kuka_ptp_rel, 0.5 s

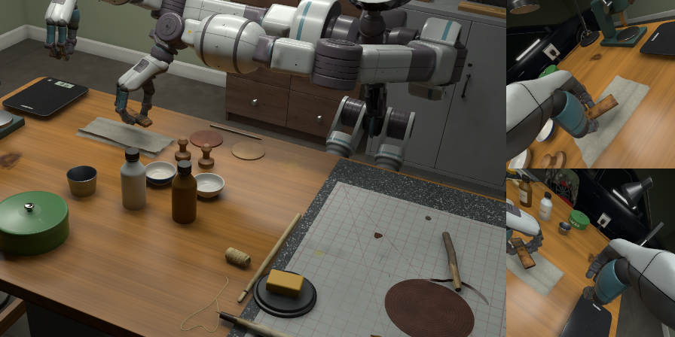R joints 14 88 51 84 96 -84 -16, 605 -741 1120, 1 0 -100, 99 17 1, 20, tips 21 37 153, 30 78 154, 6 78 155. L joints 138 -22 -91 71 68 -76 73, 620 -512 992, 0 0 -100, -91 42 0, 26, tips 21 -35 153, 29 -81 154, 5 -82 154. Torso joints 314. Camera 1947 360 1840, -78 -31 -54, -40 91 6

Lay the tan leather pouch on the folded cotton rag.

R: PTP_REL {A1 0.01, A2 -0.04, A3 0.07, A4 0.06, A5 -0.05, A6 -0.06, A7 0.03}
R: GRIP(21.0)
L: PTP_REL {A1 -2.68, A2 -0.02, A3 -1.65, A4 0.85, A5 -2.54, A6 0.91, A7 1.47}
L: GRIP(11.6)
